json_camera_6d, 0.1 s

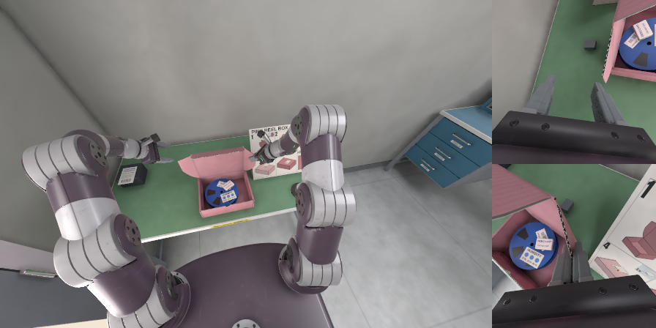R 33 -29 812, -57 19 80, 54 -65 54, 6. L -356 -49 752, 37 3 93, 28 95 -15, 59. Base. Head -12 50. Camera 820, 0 -64 -77
{"right": {"position": [0.033, -0.029, 0.812], "rotation": [-0.622, -0.737, -0.266, 0.538, -0.649, 0.538], "gripper": 0.006}, "left": {"position": [-0.356, -0.049, 0.752], "rotation": [0.885, -0.318, -0.339, 0.285, 0.947, -0.146], "gripper": 0.059}, "base": [0.000, 0.000, 0.000], "head": [-0.210, 0.872]}

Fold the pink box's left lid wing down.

{"right": {"position": [0.033, -0.030, 0.812], "rotation": [-0.617, -0.739, -0.271, 0.541, -0.649, 0.535], "gripper": 0.000}, "left": {"position": [-0.350, -0.051, 0.793], "rotation": [0.912, -0.213, -0.351, 0.189, 0.977, -0.101], "gripper": 0.069}, "base": [0.000, 0.000, 0.000], "head": [-0.208, 0.873]}
